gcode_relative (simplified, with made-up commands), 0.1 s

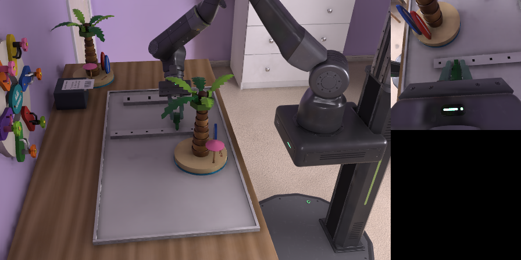R 528 -102 64, 0 65 -76, 100 0 0, 22. Base. Camera 625 1091 838, -11 -81 -57, -99 12 2

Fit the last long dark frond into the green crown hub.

G91 G1 X0.2 Y3.3 Z-3.8
